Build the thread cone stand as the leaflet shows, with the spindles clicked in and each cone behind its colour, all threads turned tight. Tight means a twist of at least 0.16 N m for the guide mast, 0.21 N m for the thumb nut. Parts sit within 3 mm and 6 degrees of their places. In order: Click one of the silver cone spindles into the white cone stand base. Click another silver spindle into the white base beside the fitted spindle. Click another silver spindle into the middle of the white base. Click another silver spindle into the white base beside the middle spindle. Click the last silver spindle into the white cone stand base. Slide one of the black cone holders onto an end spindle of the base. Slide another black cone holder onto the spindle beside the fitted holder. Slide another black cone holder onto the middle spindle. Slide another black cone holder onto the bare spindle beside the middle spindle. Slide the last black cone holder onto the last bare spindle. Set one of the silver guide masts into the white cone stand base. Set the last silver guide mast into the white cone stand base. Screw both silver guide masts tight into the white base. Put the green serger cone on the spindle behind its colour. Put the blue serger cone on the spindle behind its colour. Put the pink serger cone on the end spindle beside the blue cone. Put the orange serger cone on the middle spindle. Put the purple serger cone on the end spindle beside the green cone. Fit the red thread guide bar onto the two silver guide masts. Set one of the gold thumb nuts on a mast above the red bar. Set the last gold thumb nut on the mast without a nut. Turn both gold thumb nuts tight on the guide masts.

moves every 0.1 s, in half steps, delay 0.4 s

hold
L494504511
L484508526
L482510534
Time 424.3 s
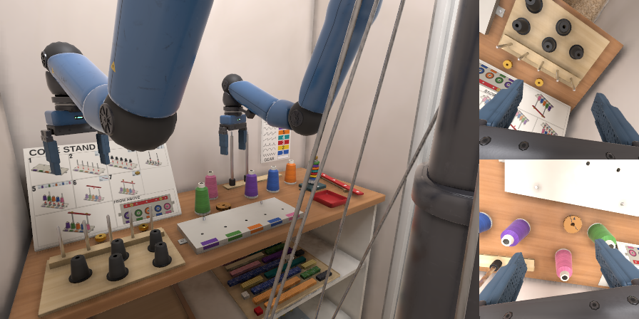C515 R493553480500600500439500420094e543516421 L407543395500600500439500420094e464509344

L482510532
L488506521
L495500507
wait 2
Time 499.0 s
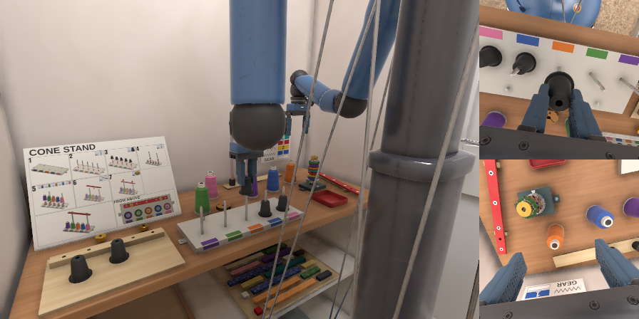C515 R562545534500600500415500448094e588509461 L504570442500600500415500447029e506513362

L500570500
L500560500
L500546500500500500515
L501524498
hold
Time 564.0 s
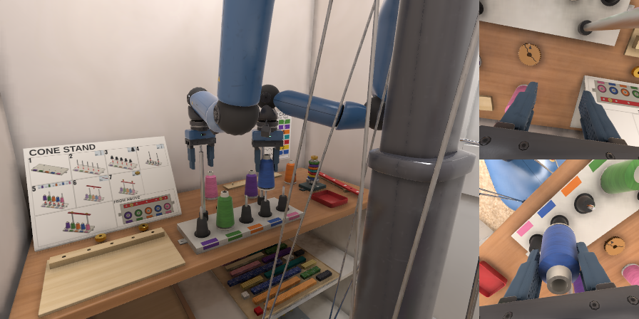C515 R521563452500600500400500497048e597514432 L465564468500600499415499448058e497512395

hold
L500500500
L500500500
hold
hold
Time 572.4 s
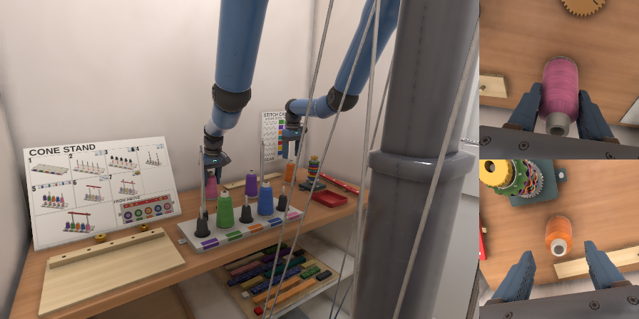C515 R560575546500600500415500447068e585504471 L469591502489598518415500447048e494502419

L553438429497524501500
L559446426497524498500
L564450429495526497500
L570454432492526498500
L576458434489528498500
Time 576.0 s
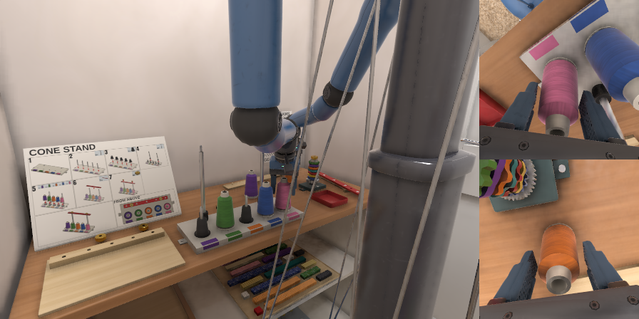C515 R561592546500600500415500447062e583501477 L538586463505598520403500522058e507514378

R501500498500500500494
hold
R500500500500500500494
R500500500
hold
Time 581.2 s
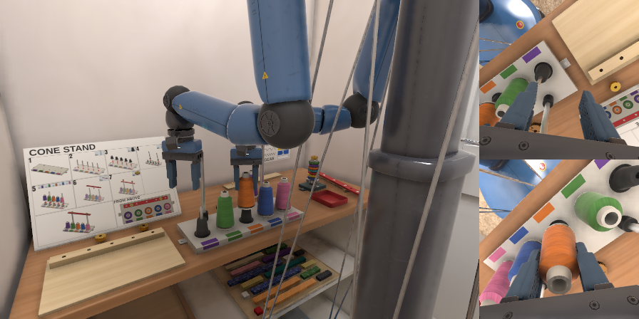C515 R504578442501600500400501496046e582513433 L461564418500600500403500523058e519512363

hold
R500496500 L498498503497498501510
R500476500 L484492518496486500500
R500454500 L469488540495474501500
R500442500 L459482564492462502500
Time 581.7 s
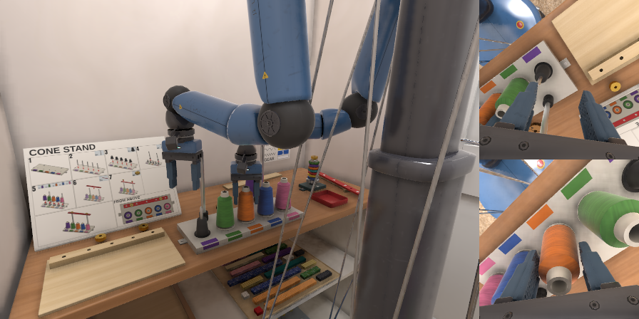C515 R504586442500600500400500496058e582513433 L461564418500600500403500523058e519512363

R503438502 L459478583490452501500
R520440510 L474478597491450499500
R541444518 L495482600496452500500
R565454528 L525486597500460500500
R585468538500502500500 L548490590504468500500
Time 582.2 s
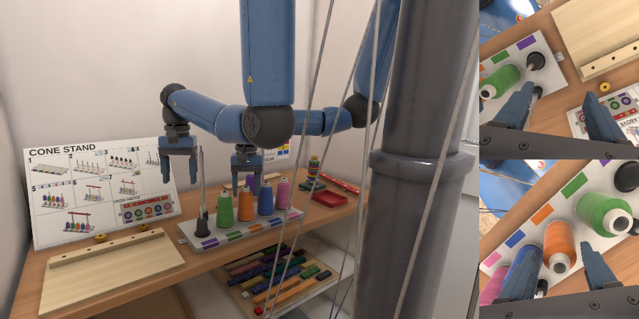C515 R504576442500600501400500496058e584513433 L454561429500600495400500500068e505514376

R592482545 L564492584506474501500
R593492552 L574494578508480502500
R587502560 L576496575508484502500
R581510563 L575496574506488501500
R576520568 L577496570504490500500
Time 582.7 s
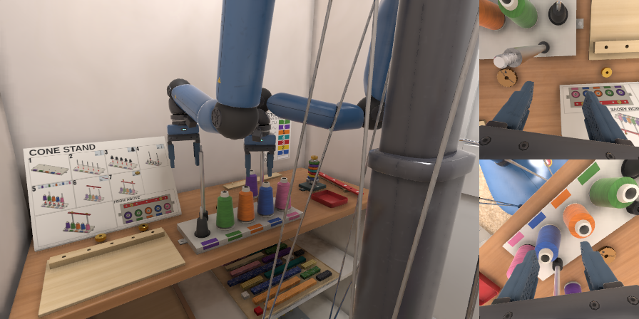C515 R519564449499600500400499497058e599514431 L458557455502600493407500462068e497512392

R572528570 L579494570504492500500
R569536571 L583494567504494500500
R567544571 L584492566503496499500
R562550571 L584496563
R559552572 L582502562502498501500
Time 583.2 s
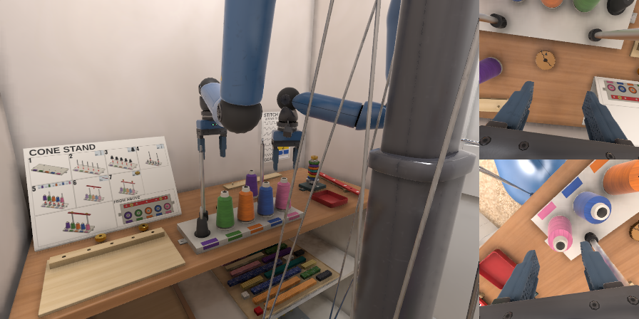C515 R542566466499600500400499497058e610513423 L479556475500600498413499450068e500510401

R554554568 L578522557
R549552562 L569542552
R538542549 L551564539501500498500
R527530533 L534578525
R512516515 L516568512
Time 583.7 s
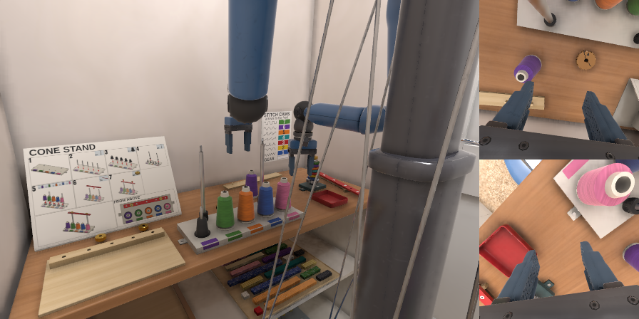C515 R559578485500600500400500497058e605513421 L502556493499600500415499448068e506505415

R502504504 L505548503
L498524499
R500498500
hold
hold
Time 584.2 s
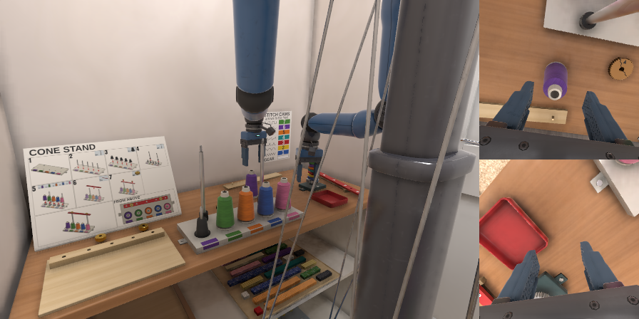C515 R566587494500600500400500497058e602514424 L513573501500600499415499447068e509501423

L508494521502520501500
L515484544503540502500
L516470554508554502500
L512464549510560504500
L502460527511558502500
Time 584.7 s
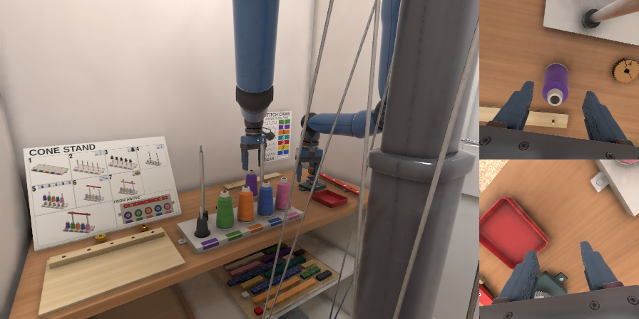C515 R566587494500600500400500497058e602514424 L513575501500600500414500449068e509500424

L493462503513554501500
L485478482515560498500
L481496470516566496500
L484522469514556497500
L490542478508540498500
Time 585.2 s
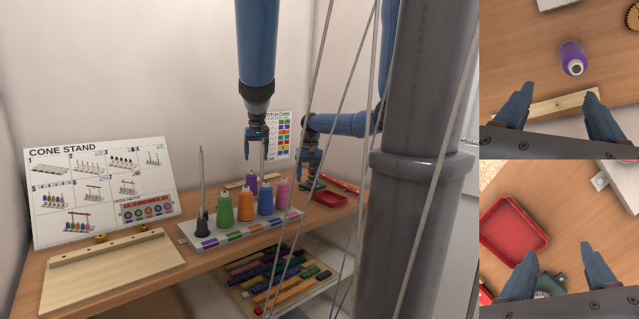C515 R566587495500600500400500497058e602514424 L516566512500600508400500498068e510498427

L493546489504524498500
L498538496501510498500
L501522498
hold
hold
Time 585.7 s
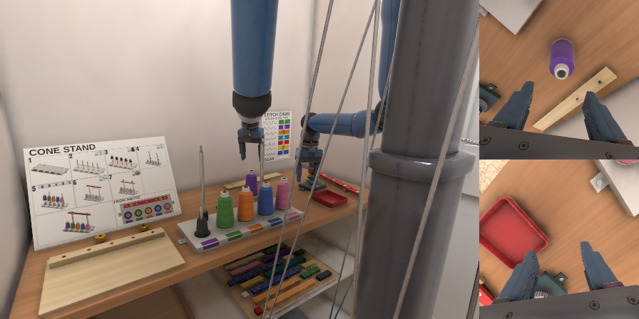C515 R566587494500600501400500497058e602514424 L512570506509598518411500545068e506505416

hold
L500520500
L500544500
L500558500
L500562500
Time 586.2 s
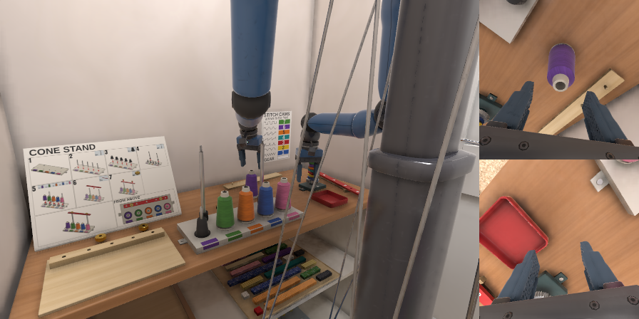C515 R566587494500600500400500497058e602514424 L512574505510598518412500547068e506505416

L498556499
L500542500
L501524498
hold
hold
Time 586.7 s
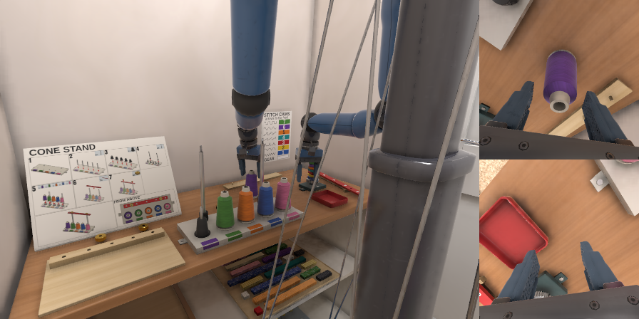C515 R566587495500600500400500497058e602514424 L512588506510598518412501547068e506502421

L498498499502500501494
hold
L500500500
hold
R500500500 L500500500500500500494
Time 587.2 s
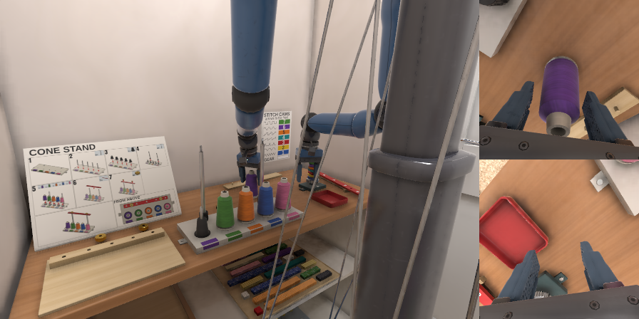C515 R566587494500600500400500497058e602514424 L512592505510598518412500547068e506501422

hold
L500498500500500500494
hold
L500500500500500500494
hold
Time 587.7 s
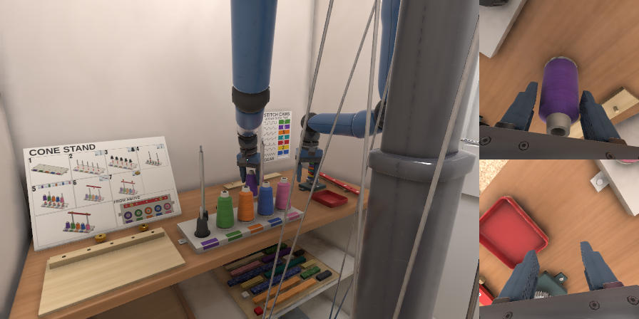C515 R566587494500600500400500497058e602514424 L512592505509598519412500547058e506501422

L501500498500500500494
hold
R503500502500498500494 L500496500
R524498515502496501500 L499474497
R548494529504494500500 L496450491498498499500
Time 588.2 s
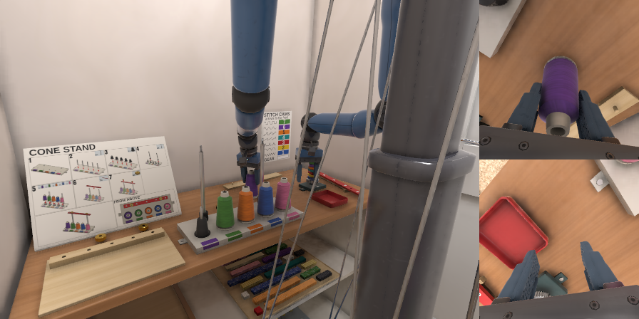C515 R566587494500600500400500497058e602514424 L512592505509598519412500547048e506502422

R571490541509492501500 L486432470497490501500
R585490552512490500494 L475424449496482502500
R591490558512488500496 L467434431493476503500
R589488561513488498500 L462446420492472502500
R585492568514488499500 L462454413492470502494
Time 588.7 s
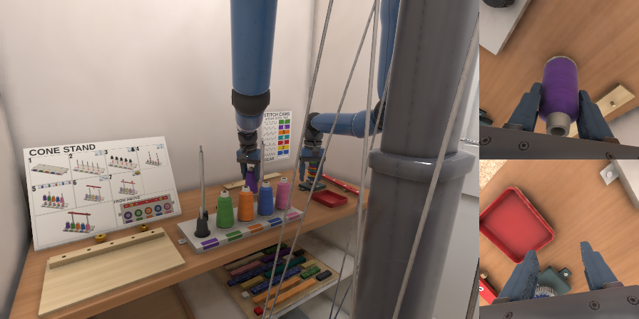C515 R574586499499600503400499494052e601514423 L511585504509598518411500546048e506505414

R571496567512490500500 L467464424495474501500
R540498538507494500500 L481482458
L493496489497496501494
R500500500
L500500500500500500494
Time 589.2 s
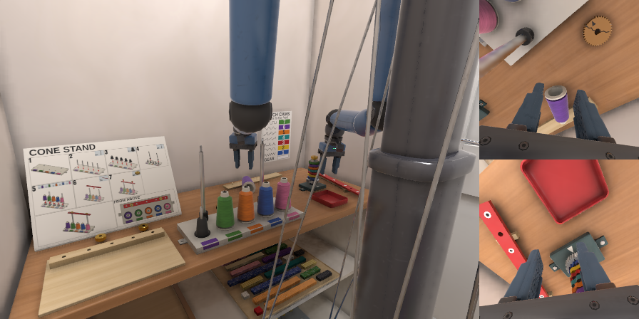C515 R597584516497599514401499483048e598514430 L502568484503599515403500523042e505512394

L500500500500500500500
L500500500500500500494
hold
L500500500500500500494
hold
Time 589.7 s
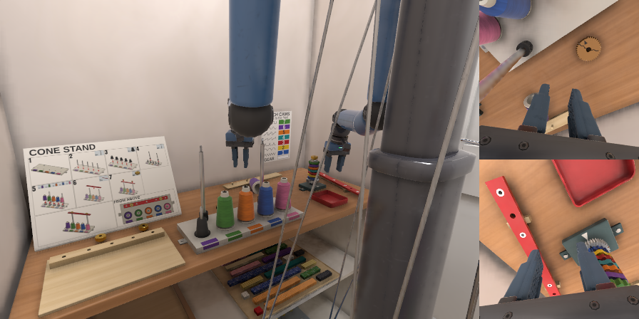C515 R600584519497599516402500481048e598514430 L500567481503599514402500519028e505512393

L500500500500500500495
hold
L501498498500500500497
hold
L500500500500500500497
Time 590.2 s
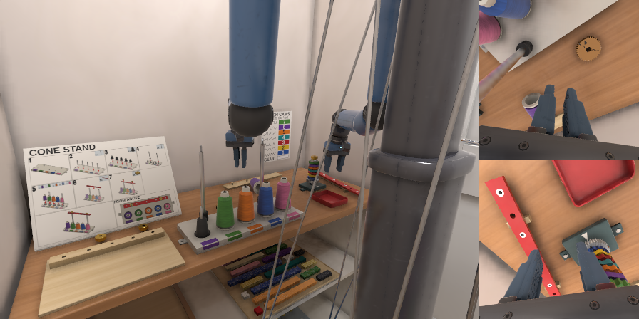C515 R600584519497599516402500481048e598514430 L500567481503599514402500519011e505512393

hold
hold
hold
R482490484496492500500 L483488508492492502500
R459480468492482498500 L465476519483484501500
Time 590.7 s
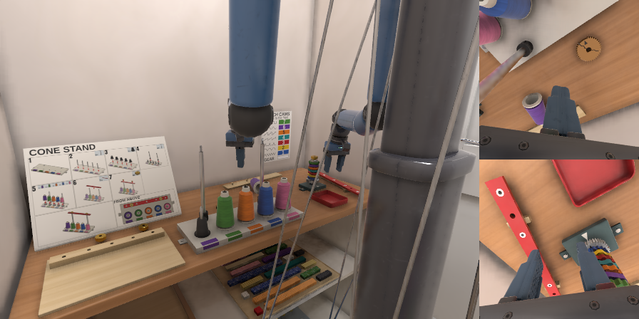C515 R600584519497599516402500481048e598514430 L500567481503599514402500519000e505512393

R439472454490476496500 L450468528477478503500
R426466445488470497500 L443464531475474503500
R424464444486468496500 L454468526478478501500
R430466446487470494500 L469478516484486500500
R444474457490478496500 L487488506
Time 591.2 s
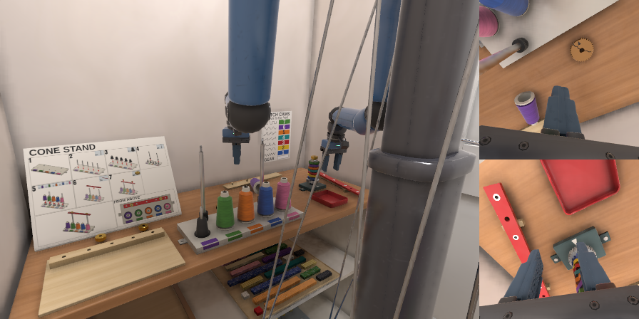C515 R592580513497599511405501470048e598514427 L493563484501600503400500509000e503510403

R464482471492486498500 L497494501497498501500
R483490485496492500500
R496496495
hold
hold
